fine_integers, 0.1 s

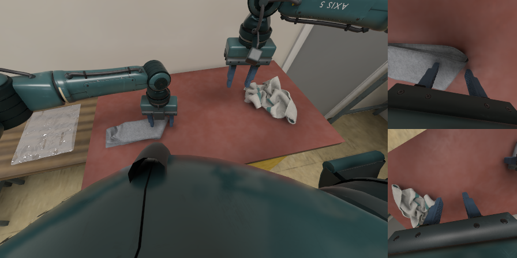R 440 -226 370, 1 2 -100, 18 98 2, 45. L 455 31 215, 2 10 -99, -13 -99 -10, 59. Base. Camera 99 -15 677, 55 -12 -83, -21 -98 0
43959,-22585,37028,2860,31187,294,4482,45462,3098,21492,-30303,2037,-123,5897,0,0,0

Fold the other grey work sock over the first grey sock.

43958,-22567,37021,2856,31188,295,4482,45546,3660,21287,-30202,2026,-154,2191,0,-1,2
